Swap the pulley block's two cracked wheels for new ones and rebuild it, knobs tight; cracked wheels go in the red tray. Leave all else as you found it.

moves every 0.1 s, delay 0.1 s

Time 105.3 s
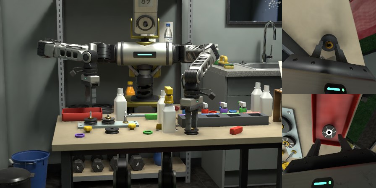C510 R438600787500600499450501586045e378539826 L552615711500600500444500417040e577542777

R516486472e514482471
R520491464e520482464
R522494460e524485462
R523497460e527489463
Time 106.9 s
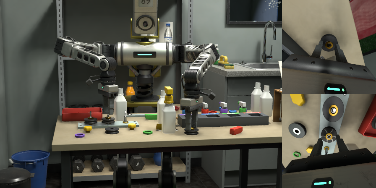C510 R462607745500600500450500587044e407535788 L552615711500600500444500417040e577542777

R500510500e499504500
R500506500e501502499
R500503500
hold
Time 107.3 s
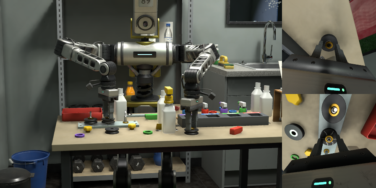C510 R462611745500600500450500587044e408536788 L552615711500600500444500417040e577542777

hold
R499500500500500500460
R500500500500500500460
R500500500500500500464
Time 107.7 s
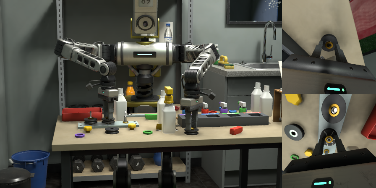C510 R462611745500600500450500587025e408536788 L552615711500600500444500417040e577542777

hold
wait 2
R500496500
R500491500
R500485500
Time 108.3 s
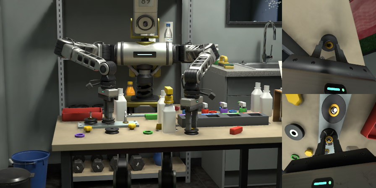C510 R462610745500600500450500587025e408536788 L552615711500600500444500417040e577542777

R500480500
R500478500
R501478499
R502479490500501500500
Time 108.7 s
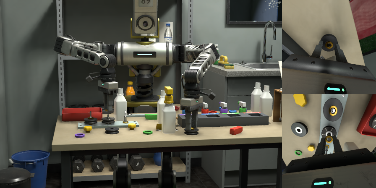C510 R462602745500600500450500587025e407533789 L552615711500600500444500417040e577542777

R504481479500502500500
R507487465500502500500
R509495455500502500500
R510504451500502500500
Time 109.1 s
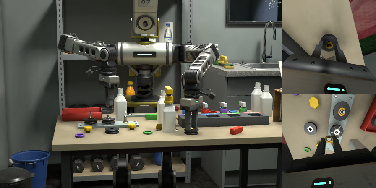C510 R465595734500600500453500588025e413531786 L552615711500600500444500417040e577542777

R510510454499503500500
R507516465
R504520477499502500500
R502522488
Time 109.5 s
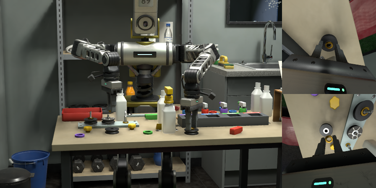C510 R468600717500600501456500590025e429537778 L552615711500600500444500417040e577542777

R501520496
R500517500
R499513501
R499508500
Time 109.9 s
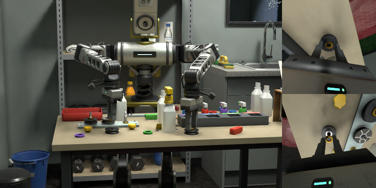C510 R469608715500600500456500590025e433542777 L552615711500600500444500417040e577542777

R500503500
hold
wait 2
R500505500
R500511499
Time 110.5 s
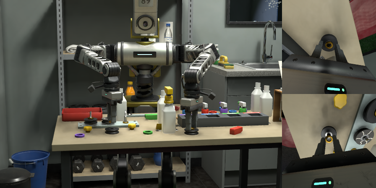C510 R469609715500600500456500590025e433543777 L552615711500600500444500417040e577542777

R500514499
R500513500
R500509500
R500505500500500500516
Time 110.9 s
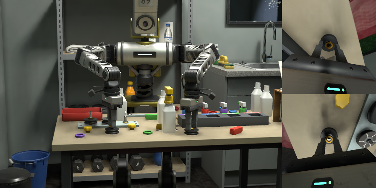C510 R469614715500600500456500590025e434546776 L552615711500600500444500417040e577542777

R500502500
hold
hold
hold
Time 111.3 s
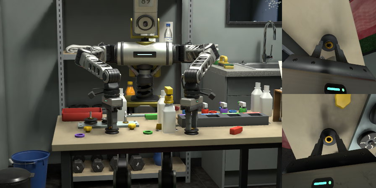C510 R469616715500600500456500590041e434547776 L552615711500600500444500417040e577542777

hold
R500495500
R500489500
R500481500
R500475500e500482501
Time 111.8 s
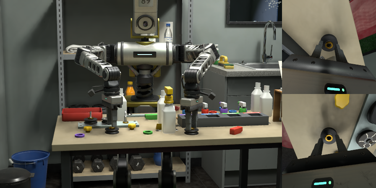C510 R469613715500600500456500590041e433545777 L552615711500600500444500417040e577542777

R500471500e500481501
R500471502500500500538
R498474509500502500500
R496477519500504500500
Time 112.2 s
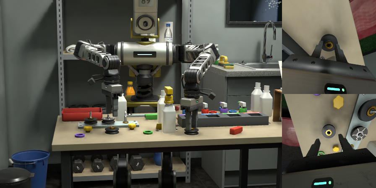C510 R469600715500600500457500590076e433538777 L552615711500600500444500417040e577542777

R493483533500504500500
R491489544500504500500
R490497549501504500500
R491503547501504500500
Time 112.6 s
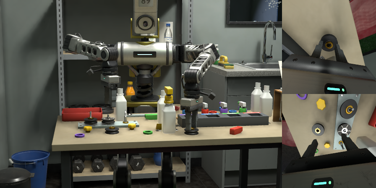C510 R465594731500600499462501593079e419531783 L552615711500600500444500417040e577542777

R493511537501504500500
R495516525501504500500
R497520512
R499522504
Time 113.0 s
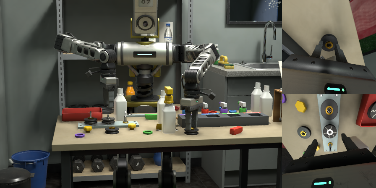C510 R463599745500600500468500595079e407531789 L552615711500600500444500417040e577542777

R500527500
R501530500e503510496
R500526499
R500519500
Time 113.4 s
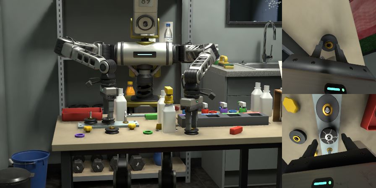C510 R462610745500600500468500595079e408535788 L552615711500600500444500417040e577542777

R500513500
R500508500
R500504500
R500501500
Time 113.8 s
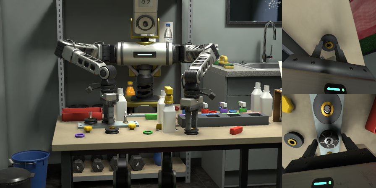C510 R462615745500600500467500595079e408538787 L552615711500600500444500417040e577542777

hold
R500499500500500500460
R500499500500500500460
R500500500500500500460
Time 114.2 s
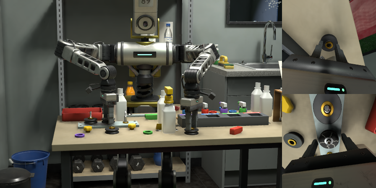C510 R463615745500600500467500595064e408538787 L552615711500600500444500417040e577542777

R500500500500500500490
R500500500500500500490
R500500500500500500490
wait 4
R500495500
R500488500
R500479500
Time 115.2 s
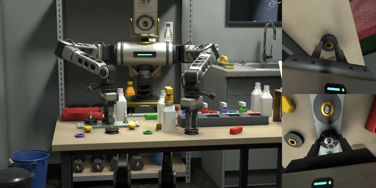C510 R463614745500600500467500595058e408538787 L552615711500600500444500417040e577542777

R500473500
R500469500
R499469501
R491474508500502500500
